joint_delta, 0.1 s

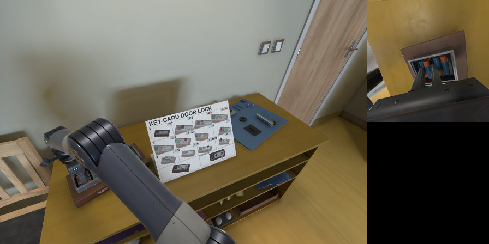R joints -22 63 48 3 78 -73, 593 232 73, -16 -1 -99, 98 8 -16, 17. Torso joints 478. Base. Camera 12 107 734, 64 -43 -64, -55 -83 0

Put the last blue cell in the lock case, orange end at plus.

R500496501499501501499 B500500500
